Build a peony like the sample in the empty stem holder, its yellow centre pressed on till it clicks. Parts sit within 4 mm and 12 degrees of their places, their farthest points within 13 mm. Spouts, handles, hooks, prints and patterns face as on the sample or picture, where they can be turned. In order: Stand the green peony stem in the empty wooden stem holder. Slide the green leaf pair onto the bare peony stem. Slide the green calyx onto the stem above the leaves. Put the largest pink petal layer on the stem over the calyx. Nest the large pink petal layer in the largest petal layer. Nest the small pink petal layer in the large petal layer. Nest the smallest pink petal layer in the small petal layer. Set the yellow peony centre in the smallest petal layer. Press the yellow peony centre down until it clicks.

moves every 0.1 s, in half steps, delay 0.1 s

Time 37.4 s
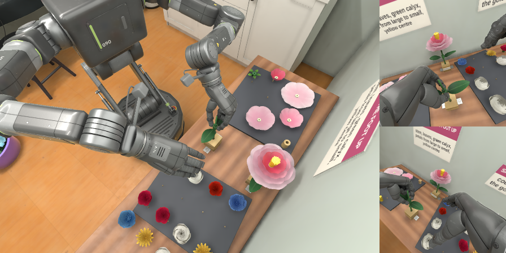C563 R488631299515594531590500457096t515488623i521606624m504606625r487607622l472604602e382590311 L513650327480593469416500554004t516467624i516440625m506456567r490458559l479459554e529632425

L499510502
L499510502
L499510502
L499510502t500497500m500500502r500500501
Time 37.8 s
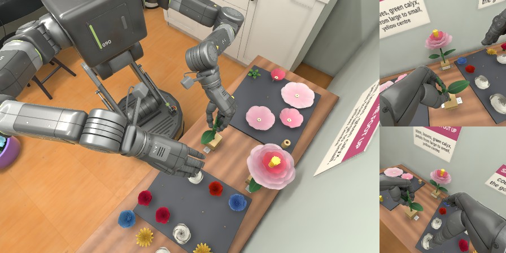C563 R488631299515594531590500457096t515488623i521606624m504606625r487607622l472604602e382590311 L513653326480593469416500554004t516467624i516440625m506456567r490458559l479459554e529634425

L499510502
L499510502
L499510502
L499510502t500495499i501505499
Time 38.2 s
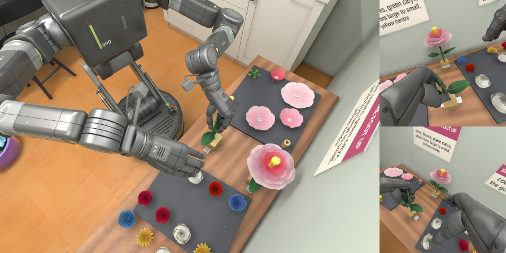C563 R488631299515594531590500457096t515488623i521606624m504606625r487607622l472604602e382590311 L513655326480593469416500554004t516467625i516440625m507456568r490458560l479459554e529635426

L499510504
L499510504
L499510502
L501510503
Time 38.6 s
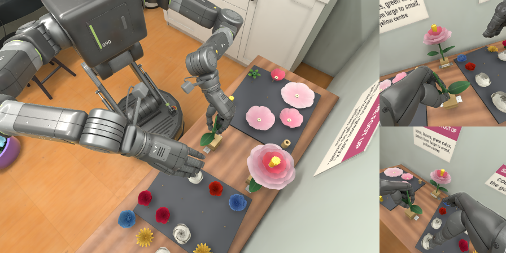C563 R488631299515594531590500457096t515488623i521606624m504606625r487607622l472604602e382590311 L513657327480593469416500554003t515467625i516440626m507456568r490458560l479459554e529636426

L501508503
L499498502
hold
hold
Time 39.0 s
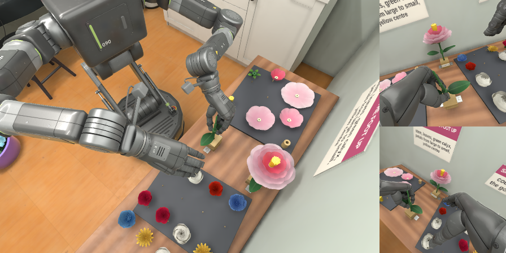C563 R488631299515594531590500457096t515488623i521606624m504606625r487607622l472604602e382590311 L513658327480593469416500554003t516467625i516441626m507456568r490458560l479459554e529637427

Li500506498m500500499r500500499
hold
hold
Li501505499
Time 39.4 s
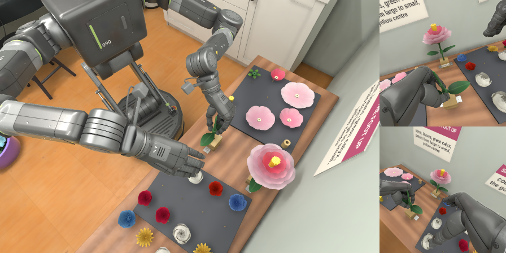C563 R488631299515594531590500457096t515488623i521606624m504606625r487607622l472604602e382590311 L513658326480593469416500554003t515467625i516441625m507456568r490458560l479459554e529637426

Lt500497499i500502499
Lt500501500i500500499
Li500499500
Lt500502500i500498500
Lt500502500i500498500
Lt500503500i499497500
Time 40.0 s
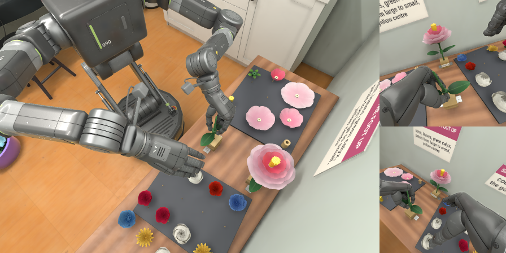C563 R488631299515594531590500457096t515488623i521606624m504606625r487607622l472604602e382590311 L513658326480593469416500554006t515469625i516439625m507456568r490458560l479459554e529637426

Lt500508500i499491500m500500502r500500502l500500502
Lt500512500i499486500r500502503l500501504
Lt500512500i500486500m500500502r500502504
Lm500500502r500501503l501501503
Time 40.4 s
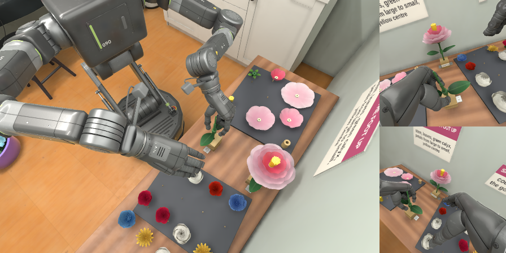C563 R488631299515594531590500457096t515488623i521606624m504606625r487607622l472604602e382590311 L513658326480593469416500554025t515480625i515426625m507456569r490460563l478460558e529637426

Lm500500504r500500502l500500501
Lm500500504r500500502l500500501
hold
hold
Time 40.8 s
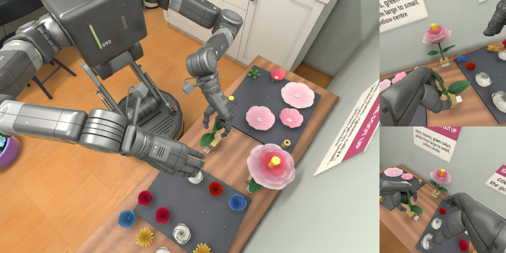C563 R488631299515594531590500457096t515488623i521606624m504606625r487607622l472604602e382590311 L513658326480593469416500554030t515484625i515422625m507456573r490460565l478460559e529637426

hold
hold
L500486504
L502470505
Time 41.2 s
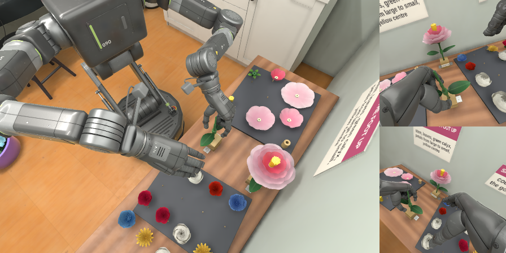C563 R488631299515594531590500457096t515488623i521606624m504606625r487607622l472604602e382590311 L513658326480593469416500554030t515484625i515422625m507456574r490460566l478461559e529637426

L510456519
L521454536
L536462558500502500500
L548470576501506498500
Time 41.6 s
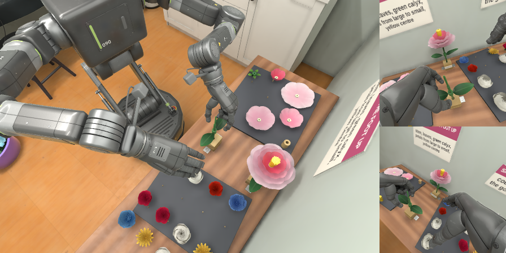C563 R488631299515594531590500457096t515488623i521606624m504606625r487607622l472604602e382590311 L516651331480593469416500554030t515484625i515422625m507456574r490460566l478461559e530634428

L556490590504512495500e533492594
L560508595507522492500e530494608
L561522598509528488500e523496615
L562526601509530488500e514496621
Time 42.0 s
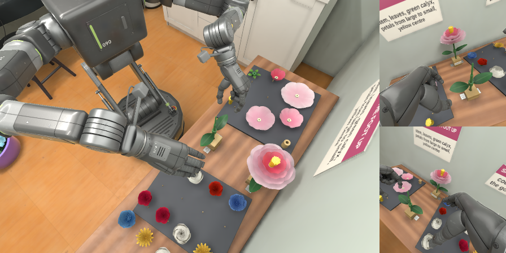C563 R488631299515594531590500457096t515488623i521606624m504606625r487607622l472604602e382590311 L527650347481595474421502562030t515484625i515422625m507456574r490460566l478461559e536632445

L561524598509530488500
L561526598509530488500
L559526597509530486500
L559526597509530486500
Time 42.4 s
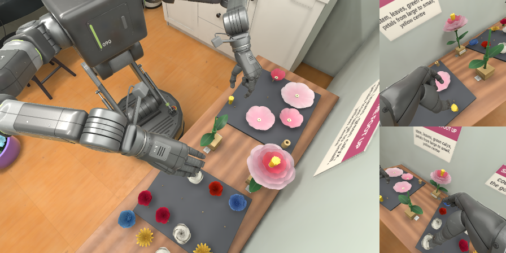C563 R488631299515594531590500457096t515488623i521606624m504606625r487607622l472604602e382590311 L539655366485597482435504576030t515484625i515422625m507456574r490460566l478461559e538631467

L561524598509530488500
L562526601509530488500
L561530598509530486500
L556534594509532486500
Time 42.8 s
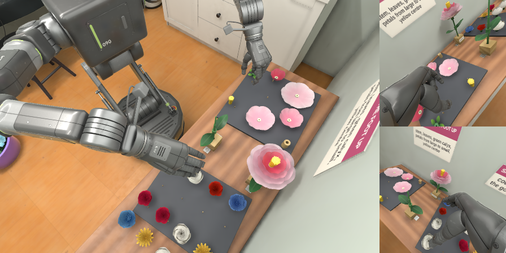C563 R488631299515594531590500457096t515488623i521606624m504606625r487607622l472604602e382590311 L551661385490599490452503588030t515484625i515422625m507456574r490460566l478461559e535627487

L552544588509532486500
L547554580509530488500
L535556560509524488500
L525546542507518492500
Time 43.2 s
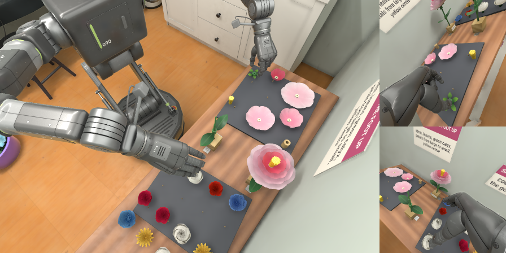C563 R488631299515594531590500457096t515488623i521606624m504606625r487607622l472604602e382590311 L561670402497600498470501595030t515484625i515422625m507456574r490460566l478461559e530623499

L512528524504512495500
hold
L499500504
hold
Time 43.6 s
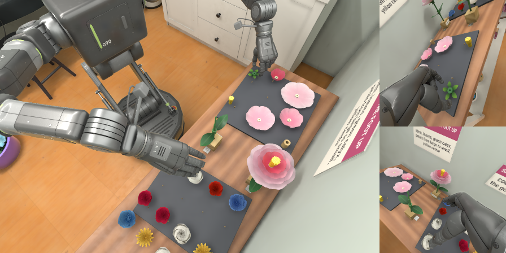C563 R488631299515594531590500457096t515488623i521606624m504606625r487607622l472604602e382590311 L564675406499600500477500597030t515484625i515422625m507456574r490460566l478461559e529623501

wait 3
L494496498
hold
L494496498
hold
hold
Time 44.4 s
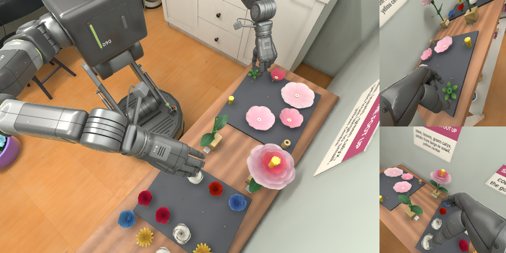C563 R488631299515594531590500457096t515488623i521606624m504606625r487607622l472604602e382590311 L563675406499600500477500597030t515484625i515422625m507456574r490460566l478461559e529623501

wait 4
L498500499
L498504499
L498508499
L497508501501500498500
L497508501
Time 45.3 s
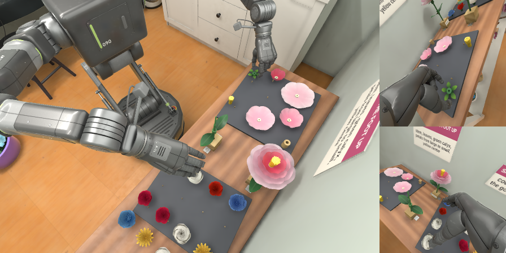C563 R488631299515594531590500457096t515488623i521606624m504606625r487607622l472604602e382590311 L563677406499600500477500597030t515484625i515422625m507456574r490460566l478461559e529623501

L497508501
L497508501
L498508499
L498508499
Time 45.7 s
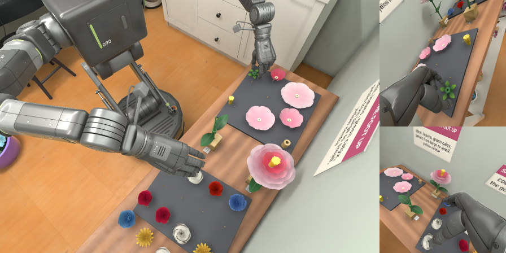C563 R488631299515594531590500457096t515488623i521606624m504606625r487607622l472604602e382590311 L563679406500600500477500597030t515484625i515422625m507456574r490460566l478461559e529623501

L498510499
L497510501
L497510501
L497506501
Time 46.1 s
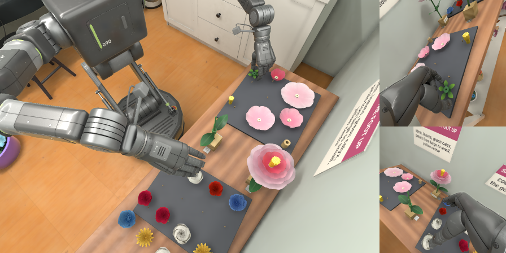C563 R488631299515594531590500457096t515488623i521606624m504606625r487607622l472604602e382590311 L564681406500600500477500597030t515484625i515422625m507456574r490460566l478461559e529624501

L497496501
hold
Li500501500
hold
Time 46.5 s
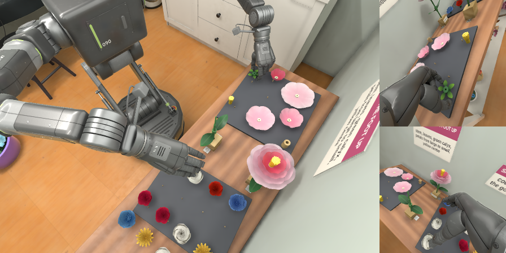C563 R488631299515594531590500457096t515488623i521606624m504606625r487607622l472604602e382590311 L563681406500600500477500597030t515484625i515422625m507456574r490460566l478461559e529624501

hold
hold
Lt500495500i500504500
Lt500494500i500505500
Li500505500
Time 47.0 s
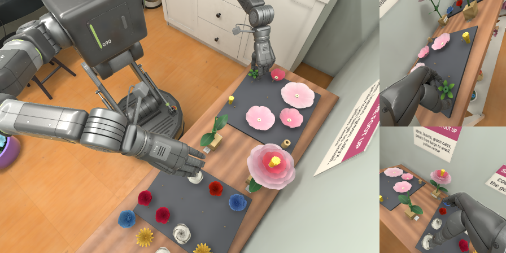C563 R488631299515594531590500457096t515488623i521606624m504606625r487607622l472604602e382590311 L564681406500600500477500597026t515482625i515425625m507456574r490460566l478461559e529624501

Lt500495499i500504500
Lt500495499i500504500
Lt500496500i500504500
Lt500497500i500504500
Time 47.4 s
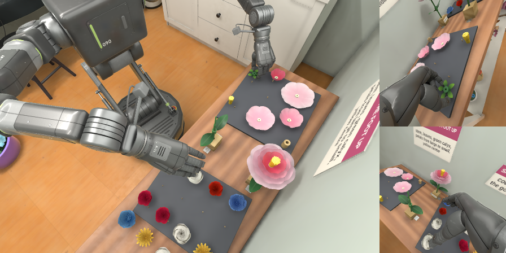C563 R488631299515594531590500457096t515488623i521606624m504606625r487607622l472604602e382590311 L564681406500600500477500597017t515476624i515430625m507456574r490460566l478461559e529624501

Lt500497500i500504500
Lt500496500i500504500
Li500505500
Lt499500500i500501500
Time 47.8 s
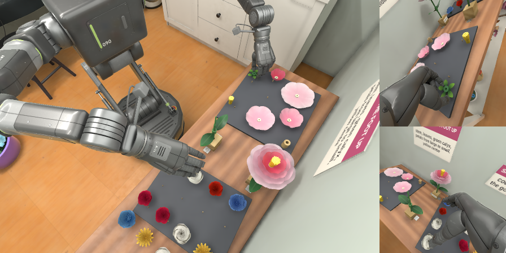C563 R488631299515594531590500457096t515488623i521606624m504606625r487607622l472604602e382590311 L564681406500600500477500597013t515473624i515433626m507456574r490460566l478461559e529624501

Lt500496499i501505499m500500499
Lt500492498i501509498m500500497r500500497l501500497
Li501508498
Lt501491498i501508498m500500497r500500497
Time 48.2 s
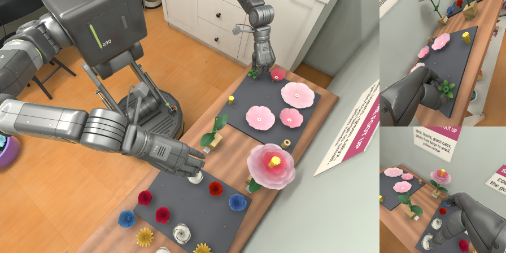C563 R488631299515594531590500457096t515488623i521606624m504606625r487607622l472604602e382590311 L564681406500600500477500597011t515472624i516436625m507456572r490460564l479460558e529624501

Lt501491498m500500497r500500497l501500498
Lm500500497l501499498
Lt501491498m500500497r500500497l500500498
Lm500500497r500499497l500500498
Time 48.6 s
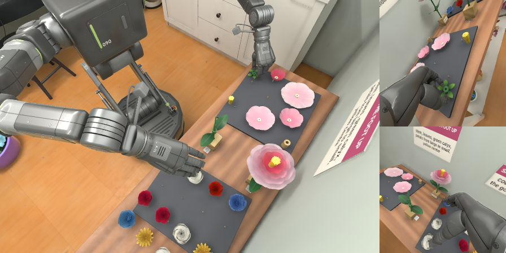C563 R488631299515594531590500457096t515488623i521606624m504606625r487607622l472604602e382590311 L564681406500600500477500597010t515471624i516436625m507456568r490460561l479460555e529624501

hold
L497490501m500500497r500499498l500499498
L497478501
L496460499
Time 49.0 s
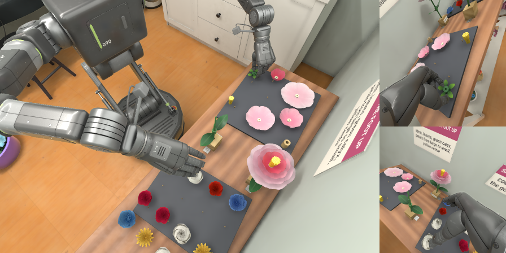C563 R488631299515594531590500457096t515488623i521606624m504606625r487607622l472604602e382590311 L563680406500600500477500597010t515471624i516436625m507456565r490459558l479460553e529624501

L495448496m500499498r500499499l500499499
L483438477
L467432451
L451430426498500499500r499499499
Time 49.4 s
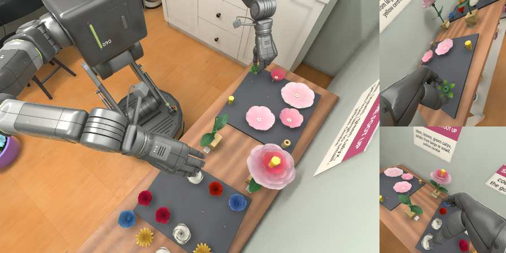C563 R488631299515594531590500457096t515488623i521606624m504606625r487607622l472604602e382590311 L562671404500600500477500597010t515471624i516436625m507455563r490459557l478458551e529623501

L445432415
L444436410496500499500
L442436410
L442438412496500499500
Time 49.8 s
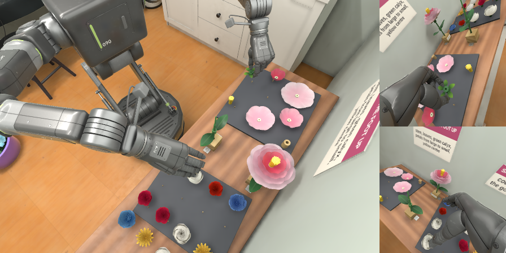C563 R488631299515594531590500457096t515488623i521606624m504606625r487607622l472604602e382590311 L552659387501600499477501597011t515471624i516436625m507455563r490458556l478458551e534627489

L441436413e521500405
L441438413496500499500e518492402
L442436412
L442438410496500500500
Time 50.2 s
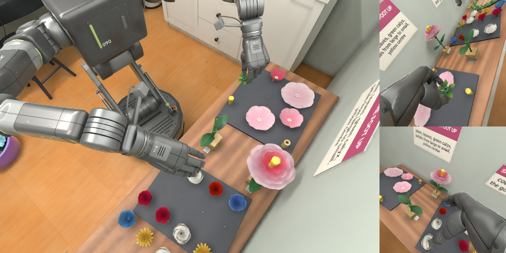C563 R488631299515594531590500457096t515488623i521606624m504606625r487607622l472604602e382590311 L542647371501600497477503597010t515471624i516436625m507455563r490458556l478458551e538627472

L442434410
L442438412
L442436412496500499500
L442444412t502491498r500499500
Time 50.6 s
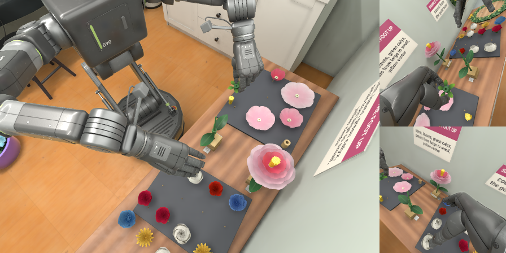C563 R488631299515594531590500457096t515488623i521606624m504606625r487607622l472604602e382590311 L531635353501600495477505597010t515471624i516436625m507455563r490458556l478458551e539624451

L440450409496500499500
L439470408496500499500
L442490412e466480414
L454506429
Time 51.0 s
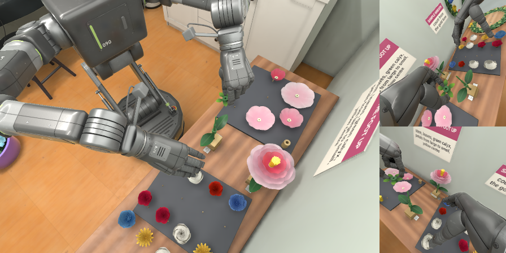C563 R488631299515594531590500457096t515488623i521606624m504606625r487607622l472604602e382590311 L520628335502600494477507597010t516471624i516436625m507455563r490457556l478458551e534619431

L468510449496498499500
L481510476
hold
hold
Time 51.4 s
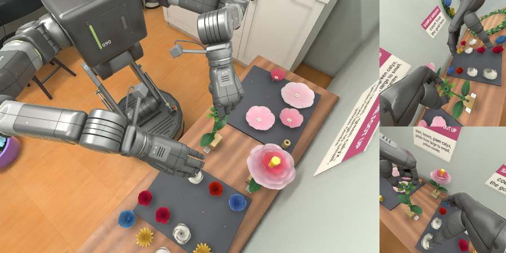C563 R488631299515594531590500457096t515488623i521606624m504606625r487607622l472604602e382590311 L514630326502600493476508597010t516471624i516436625m507455563r490457556l478458551e530618421

hold
L499498502
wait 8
L502498505
hold
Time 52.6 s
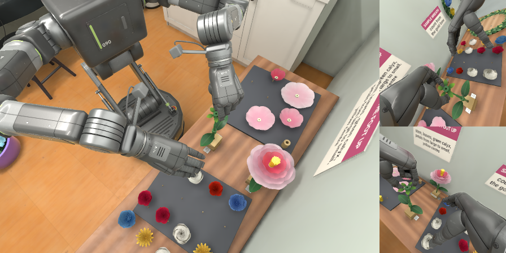C563 R488631299515594531590500457096t515488623i521606624m504606625r487607622l472604602e382590311 L514630326502600492476508597010t516471624i516436625m507455563r490457556l478458551e530618421

hold
hold
hold
L499498502503500503500
L501500503507500509500
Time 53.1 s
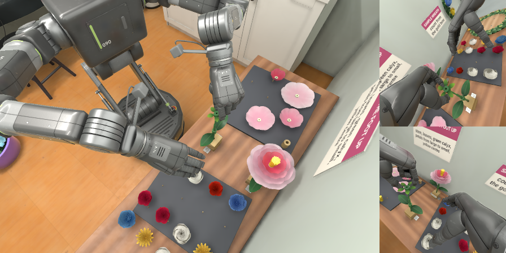C563 R488631299515594531590500457096t515488623i521606624m504606625r487607622l472604602e382590311 L515630327502600492476508597010t516471624i516436625m507455563r490457556l478458551e530618422

L503500503511500515500
L503504503514500518500
L501504503513500516500
L501506503509500510500
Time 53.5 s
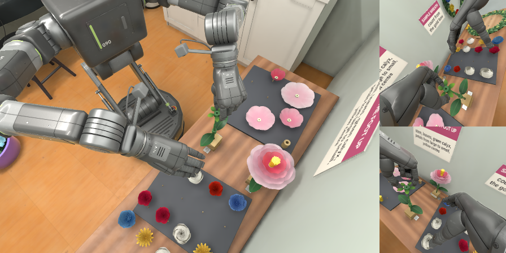C563 R488631299515594531590500457096t515488623i521606624m504606625r487607622l472604602e382590311 L515631327494600499476500597010t516471624i516436625m507455563r490457556l478458551e529618420

L501506503
L501506503
L499506502
L499508502
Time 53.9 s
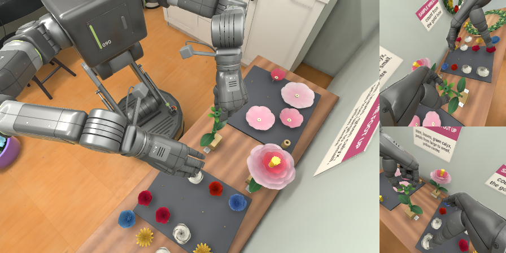C563 R488631299515594531590500457096t515488623i521606624m504606625r487607622l472604602e382590311 L515632327489599503476495597010t516471624i516436625m507455563r490457556l478458551e528618419

L499512502
L499494502
hold
L499490502
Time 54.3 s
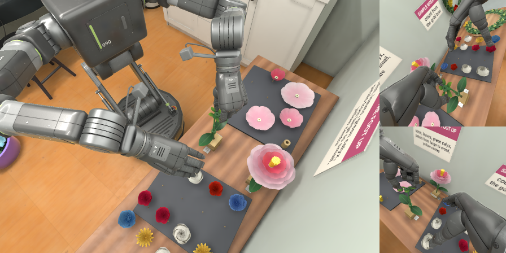C563 R488631299515594531590500457096t515488623i521606624m504606625r487607622l472604602e382590311 L515633327489599503476495597009t517470624i516437625m507455563r490457556l478458551e528618419

hold
hold
hold
L499490504t499492498
L499482504
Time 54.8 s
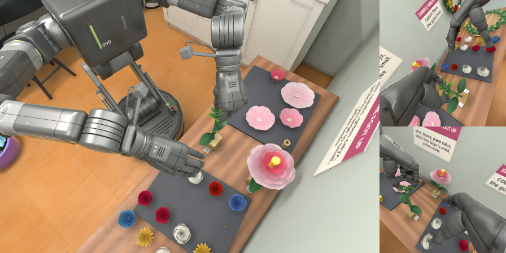C563 R488631299515594531590500457096t515488623i521606624m504606625r487607622l472604602e382590311 L515632327490599503476495597009t517470624i516437625m507455562r490457556l478458551e528618419

hold
L499492502
hold
hold
hold
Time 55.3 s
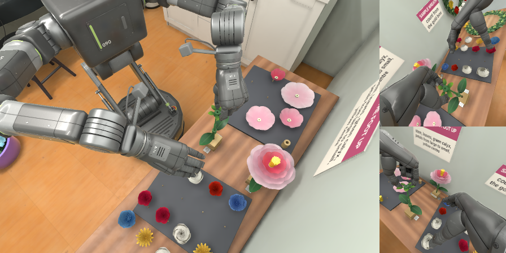C563 R488631299515594531590500457096t515488623i521606624m504606625r487607622l472604602e382590311 L515630327490599503476495597009t515470624i516437625m507455562r490457556l478458551e528617418

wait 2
L499498502501500498500
L499498502505500493500
L497500501508500486500
L496502500511500476500
L496502500511500472500
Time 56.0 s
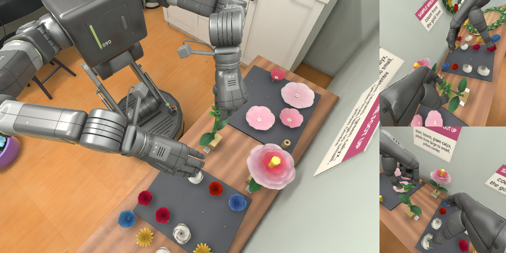C563 R488631299515594531590500457096t515488623i521606624m504606625r487607622l472604602e382590311 L515631327493600505476493597009t515470624i516437625m507455562r490457556l478458551e527616417

L496504500510500474500
L497504501506500483500t502492498
L499506504505500491500
L499506504
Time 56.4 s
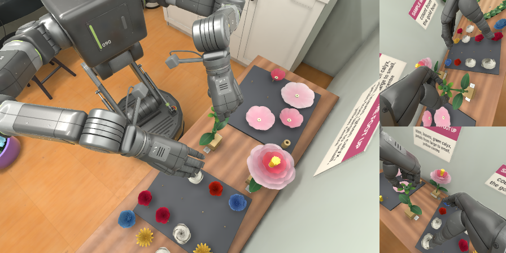C563 R488631299515594531590500457096t515488623i521606624m504606625r487607622l472604602e382590311 L515632327509599512474491596009t515470624i516437625m507455562r490457556l478458551e525613414

L499506502
L499506502
L499508502
L499508504
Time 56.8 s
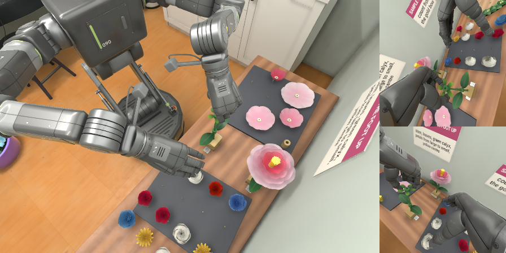C563 R488631299515594531590500457096t515488623i521606624m504606625r487607622l472604602e382590311 L515633327511599513474490596009t516470624i516437625m507455562r490457556l478458551e525613414

L499510504
L499510502
L499510502
L501510503
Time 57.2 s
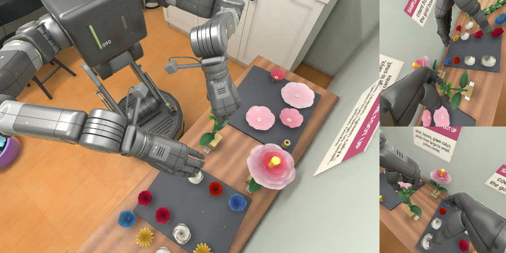C563 R488631299515594531590500457096t515488623i521606624m504606625r487607622l472604602e382590311 L515635327510599513474490596009t516470624i516437625m507455562r490457556l478458551e525614414

L500510504
L501512503
L499510502
L499510502
